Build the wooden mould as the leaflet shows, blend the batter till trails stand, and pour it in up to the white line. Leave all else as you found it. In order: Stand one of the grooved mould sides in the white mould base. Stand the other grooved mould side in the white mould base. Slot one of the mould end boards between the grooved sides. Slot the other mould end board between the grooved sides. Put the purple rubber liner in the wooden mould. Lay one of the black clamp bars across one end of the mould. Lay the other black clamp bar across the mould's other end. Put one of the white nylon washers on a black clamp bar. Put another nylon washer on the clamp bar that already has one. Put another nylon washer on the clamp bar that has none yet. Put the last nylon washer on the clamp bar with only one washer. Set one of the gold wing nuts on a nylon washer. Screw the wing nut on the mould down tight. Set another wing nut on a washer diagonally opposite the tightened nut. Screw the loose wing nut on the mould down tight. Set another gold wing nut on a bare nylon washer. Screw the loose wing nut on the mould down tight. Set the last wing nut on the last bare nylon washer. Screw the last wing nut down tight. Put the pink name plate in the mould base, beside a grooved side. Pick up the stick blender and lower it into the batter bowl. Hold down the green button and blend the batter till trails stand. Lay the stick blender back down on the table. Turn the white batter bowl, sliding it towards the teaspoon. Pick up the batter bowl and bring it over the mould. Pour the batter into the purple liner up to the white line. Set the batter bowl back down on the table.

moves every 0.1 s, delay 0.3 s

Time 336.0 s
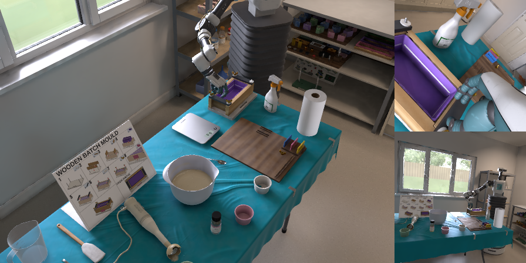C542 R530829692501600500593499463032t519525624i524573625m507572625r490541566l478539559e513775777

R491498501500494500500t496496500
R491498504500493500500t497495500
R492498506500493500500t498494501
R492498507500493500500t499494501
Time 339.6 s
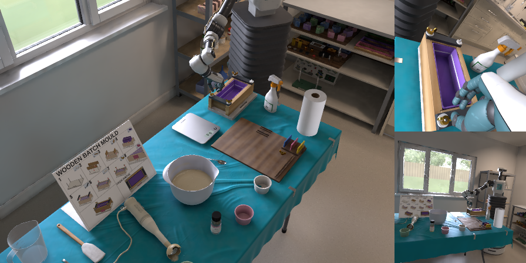C542 R524825696500600500596500526006t516537622i523558624m506559624r490541565l479539559e525770761

Rt499490503i501505502m500505502l500500502
Ri501505502r500500502l500500502
Rm500503501r500500501l500500501
hold
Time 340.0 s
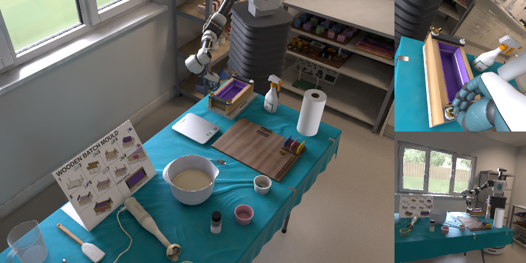C542 R520825697500600500596500526000t516542622i523557624m506556624r490540564l479539558e524768761

hold
R501500502
R501502502
R501505502
R501507502
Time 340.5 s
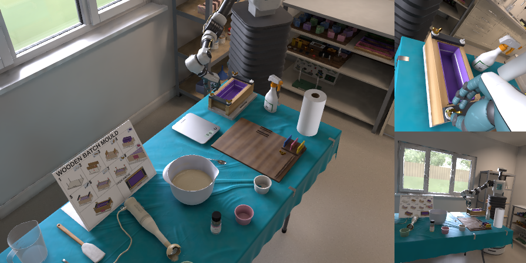C542 R520825697500600500596500526013t515533624i524561625m506561625r490540566l478539559e524768761

R500507502
R500504502500501500500
R500501502500508500500
R501499502500515500500
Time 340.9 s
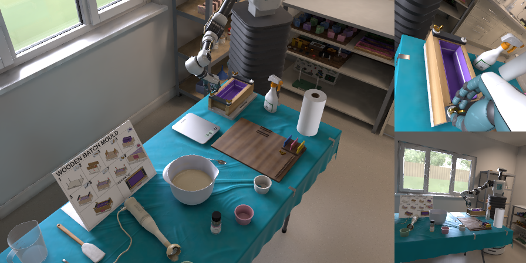C542 R520828697500600500596500526013t515533624i524561625m506561625r490540566l478539559e525768760

R501498503500520500500
R501497503499521500500
R502497503499521500500
R502498502500521500500
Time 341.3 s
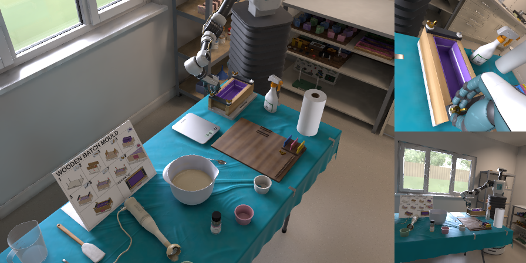C542 R520829697500600501599500514013t515533624i524561625m506561626r490540566l478539559e523769762

R502498501500522500500m500498499
R502498501500522500500m500497499
R501498501499522500500
R501498500499521499500
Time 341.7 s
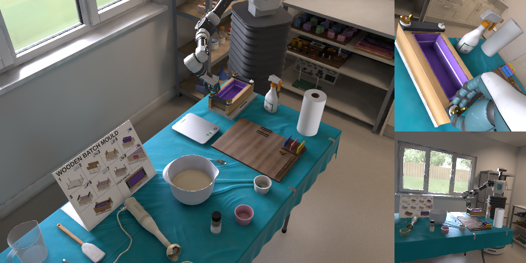C542 R520829697500600501599500486014t514532624i524561625m506563626r490540566l478539559e513772773

R501498500499521499500t502502500m499496498
R501498500500521500500
R501498500500522500500m499495498
R501498500500522500500
